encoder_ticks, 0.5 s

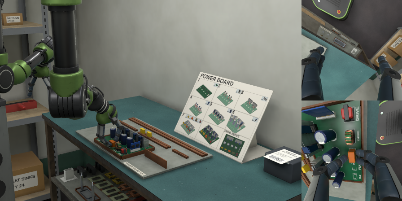R joints -49 -5 88 -47 -60 -107, 415 22 48, 17 -2 -98, -97 14 -18, 19, tips 0 -18 145, 12 18 147, -12 18 146. L joints 25 -12 120 -41 -100 -105, 324 412 175, 0 0 -100, -35 94 0, 126, tips 0 75 145, 12 -74 147, -12 -74 147. Torso joints 786. Base. Camera -493 -1193 654, 65 71 -28, 73 -68 0
1495,1993,3054,1508,1360,826,19,0,-18,145,12,18,147,-12,18,146,2332,1906,3410,1586,910,858,126,0,75,145,12,-74,147,-12,-74,147,786,0,0,2048

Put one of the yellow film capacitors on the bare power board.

1559,2029,3125,1572,1329,689,19,0,-19,145,12,18,147,-12,17,147,2332,1907,3409,1586,910,858,126,0,75,145,12,-74,147,-12,-74,147,786,0,0,2048
